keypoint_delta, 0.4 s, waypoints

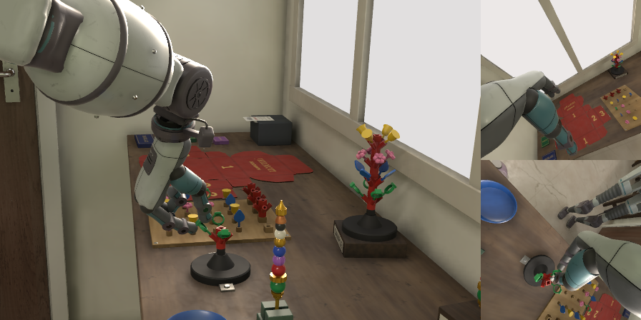R -67 371 937, 50 74 45, -81 59 -6, 0, tips 22 44 153, 25 72 155, 9 56 79. L -212 -74 1424, 0 100 0, -97 0 -24, 119, tips 22 14 152, 30 -130 154, 6 -130 154. Camera 463, 1 27 96, 100 -2 0

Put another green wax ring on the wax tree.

R500500500506496500495504500t500495500i499504499m500500500 L500500500
